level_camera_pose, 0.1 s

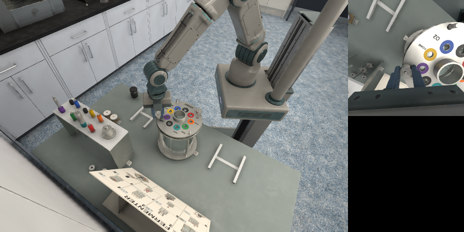R -53 605 503, 0 100 0, 99 0 10, 25. Base. Camera 840, 2 77 64, 100 -3 0
R487651376500600500599500510025 B500500500

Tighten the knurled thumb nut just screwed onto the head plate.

R487651376500600500588500548037
